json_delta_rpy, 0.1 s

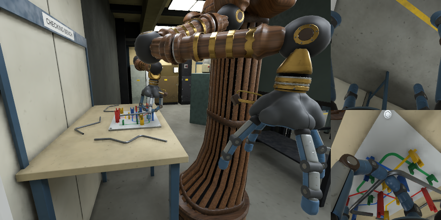R 445 0 80, 13 -7 -99, 98 -15 14, 2, tips 0 -10 161, 138 0 162, 0 12 162, -140 0 161. L 236 721 120, 9 1 -100, -24 -97 -3, 195, tips 0 110 179, 110 0 179, 0 -110 179, -110 0 179. Base. Camera 543 999 344, -19 -95 -24, -98 20 0

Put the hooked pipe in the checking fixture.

{"right": {"grip": 0.00}}
